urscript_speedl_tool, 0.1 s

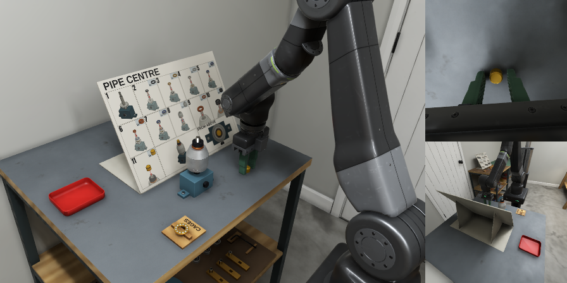R 132 583 841, 0 100 0, 66 0 75, 33. Base. Camera 598, 3 51 86, 100 -5 0

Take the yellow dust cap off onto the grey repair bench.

speedl(in_tool([-0.001, 0.001, -0.010, 0.01, -0.01, 0.04]), a=5)
rq_move(177)
set_base([0.000, 0.000, 0.00])
